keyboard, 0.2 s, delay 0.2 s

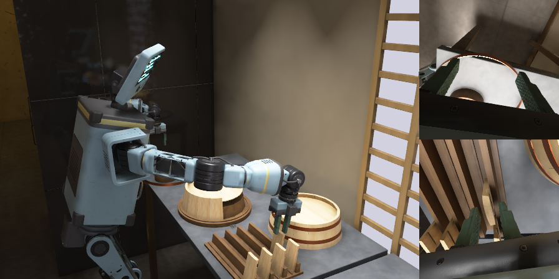R 247 768 1230, -16 98 -8, 87 18 45, 29. L -323 753 2154, 0 100 -2, 89 0 46, 88. Base. Camera 884, 0 32 95, 100 1 0

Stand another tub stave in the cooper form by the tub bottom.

R> r1 x29
